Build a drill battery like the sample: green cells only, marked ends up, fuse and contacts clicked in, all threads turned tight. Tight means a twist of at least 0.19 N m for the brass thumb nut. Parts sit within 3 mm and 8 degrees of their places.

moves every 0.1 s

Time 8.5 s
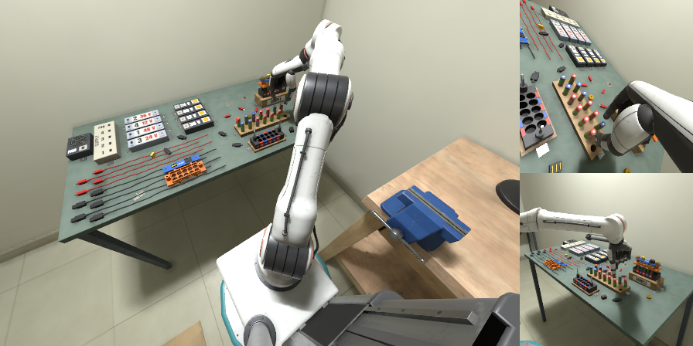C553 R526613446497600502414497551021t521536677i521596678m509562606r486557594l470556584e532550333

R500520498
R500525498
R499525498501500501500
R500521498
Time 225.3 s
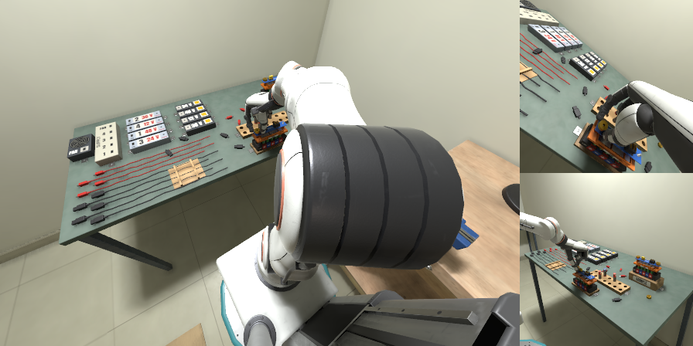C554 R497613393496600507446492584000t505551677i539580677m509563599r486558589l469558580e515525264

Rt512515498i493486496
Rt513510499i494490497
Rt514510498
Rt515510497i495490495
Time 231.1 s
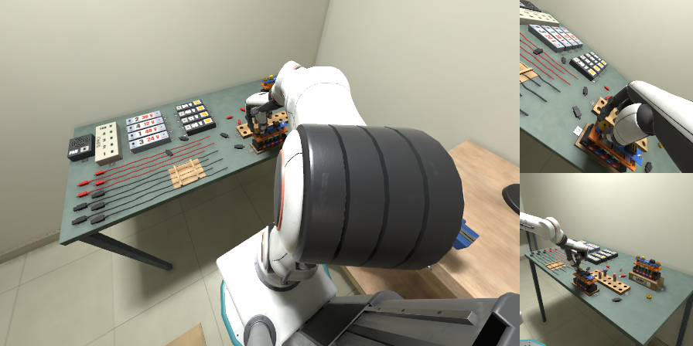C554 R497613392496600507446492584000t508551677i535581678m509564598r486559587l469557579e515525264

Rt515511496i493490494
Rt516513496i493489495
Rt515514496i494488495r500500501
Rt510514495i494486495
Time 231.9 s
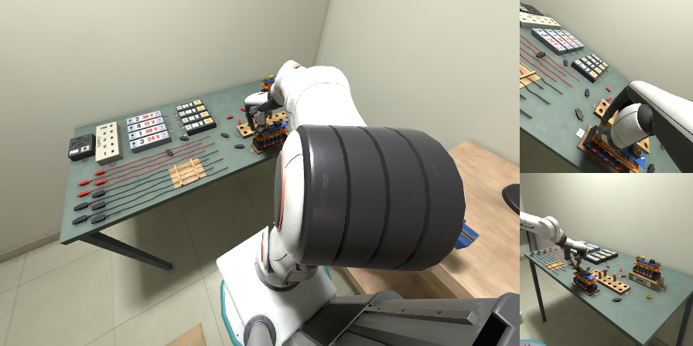C554 R495613392494600506445492583000t525552675i524581676m509564599r486559588l469557580e515525264

Rt491490501i503510501
Rt486499500i511501500
Rt484506500i515495500
Rt486509500i512492500
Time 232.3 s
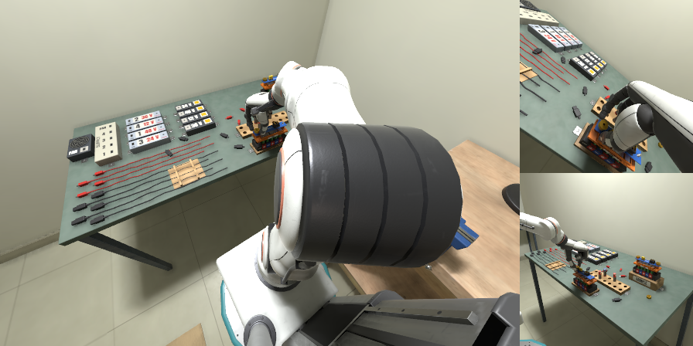C554 R497614393496600507446492584009t507545677i537587678m509564599r486559588l469557580e515525264

Rt495510500i505491500
Rt505513499i497488498
Rt512515498i493485496
Rt514510499i494490497
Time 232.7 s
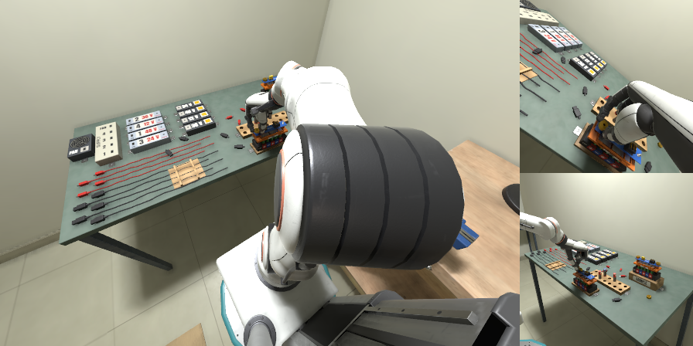C554 R497613393496600507446492584000t506553677i537579678m509564599r486559588l469557580e515525264

hold
Rt513509498i494491496
Rt513510497i494490495
Rt514511497i493490495
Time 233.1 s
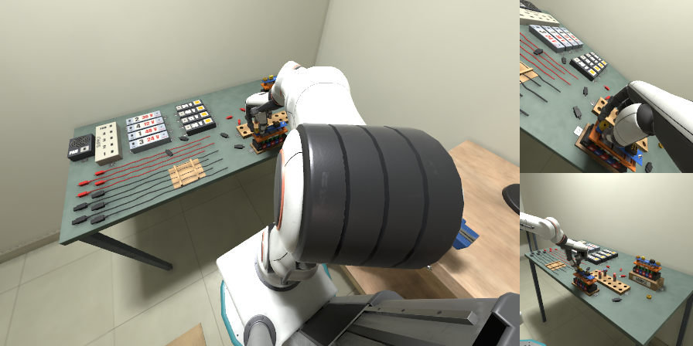C554 R496613392496600507445492583001t507550676i534581678m509564599r486559588l469557580e515525264

Rt516512496i493489495
Rt517513496i493489495
Rt514514495i494487495
Rt509513495
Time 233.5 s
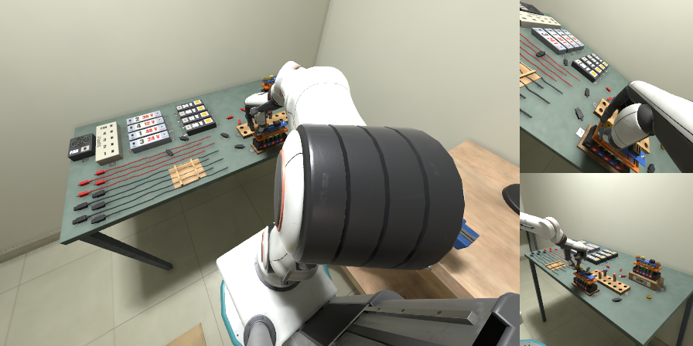C554 R495613392495600506445492583000t521551676i526582677m509564599r486559588l469557580e515525264

Rt503512496
Rt499504498i498497498
Rt497492501i497509501
Rt497488502i497513502
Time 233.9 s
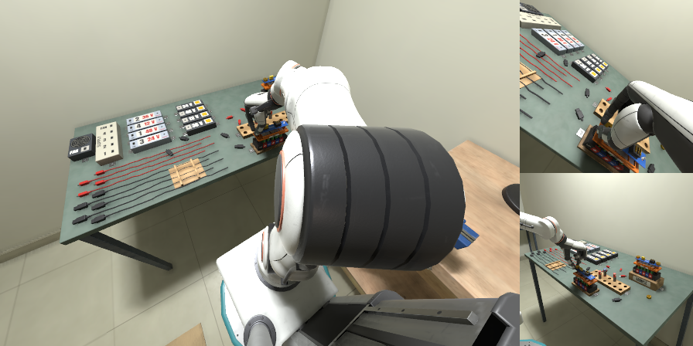C554 R495613392494600506445492583000t524552675i525580676m509564599r486559588l469557580e515525264

hold
hold
Rt499498500
hold
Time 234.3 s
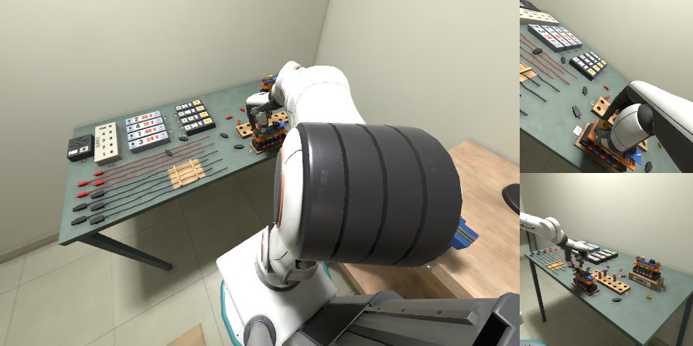C554 R497614393496600507446492584015t522542677i522591678m509564599r486559588l469557580e515525264

hold
Ri499501500m500500503r500499502l500499502
Rr500497505l500500502
Rt499501500i499500500m500498505r500498505l501498505
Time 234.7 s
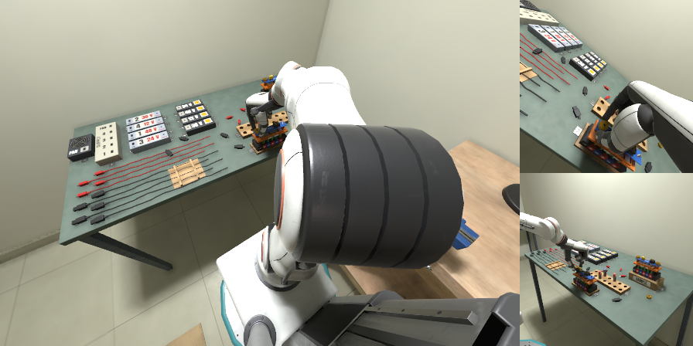C554 R497613393496600507446492584015t522542677i522592678m509564602r486557592l469557582e515525264

Rt499505500i500496500m500498504
Rt500505500l501499502
Rt500501500i500495500
Rt500499500i500495500
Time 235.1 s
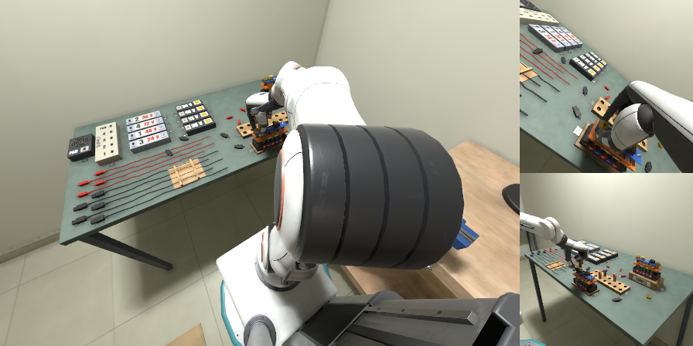C554 R497613393496600507446492584010t521544677i522588678m509562605r486557594l470555585e515525264

Rt500502500i500499500
Rt501509498i501495498m500500498r500500498l500500499
Rt502514496i502490496m500499495r500500496l501500496
Rt501517495i502486495r500500496
Rt501515496m500500495r500500496l501501496
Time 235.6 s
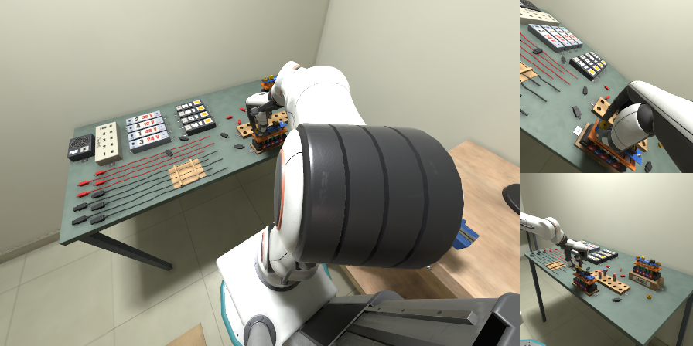C554 R497614393496600507446492584007t521546676i522586678m509561601r486557590l470556581e515525264

Rm500500495r500500496l501501496
Ri502487496r500500496
Rm500500496r499501496l500501497
Rm500500496r499501496l500501497
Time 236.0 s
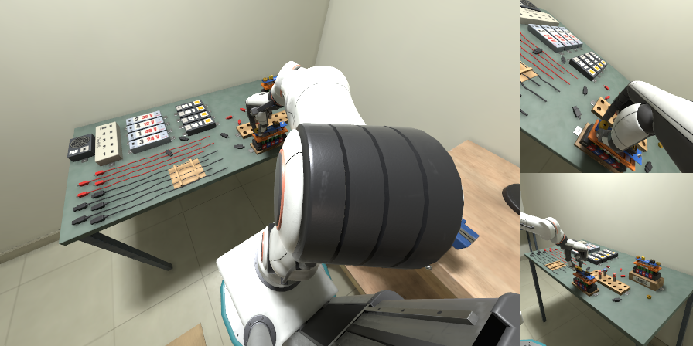C554 R497614393496600507446492584007t521546676i522586677m509561596r486557585l470557577e515525264

hold
Rm500500496r500501497l500501497
hold
Rm500501497r500502498l500501498
